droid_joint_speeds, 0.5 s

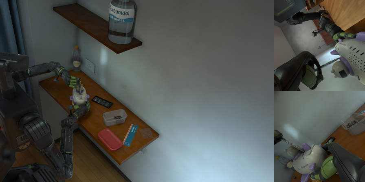R joints 10 23 -44 122 -23 -39 132, 458 17 80, 45 88 -11, 89 -46 -3, 73, tips 16 3 125, 21 92 126, 4 90 125, -12 85 121, -28 104 102. L joints 50 44 -40 116 107 -42 -116, 470 22 232, 74 -65 -17, 66 75 0, 0, tips 17 -39 105, 19 -55 107, 7 -46 63, -10 -44 56, -22 -42 50. Torso joints 354. Base. Camera -286 -1063 1271, 61 49 -62, 71 -69 14

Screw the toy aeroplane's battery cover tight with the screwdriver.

[0.00, 0.00, 0.00, 0.00, 0.00, 0.00, 0.00, 0.40, 0.000, 0.000, 0.000, 0.000, 0.000, 0.000, 0.000, 0.000, 0.000, 0.000, 0.000, 0.000, 0.000, 0.000, 0.000, 0.16, -0.35, 0.14, -0.74, 0.75, -1.04, -0.77, 1.00, 0.000, 0.000, 0.000, 0.000, 0.000, 0.000, 0.000, 0.000, 0.000, 0.000, 0.000, 0.000, 0.000, 0.000, 0.000, 0.000, 0.000, 0.000, 0.000]
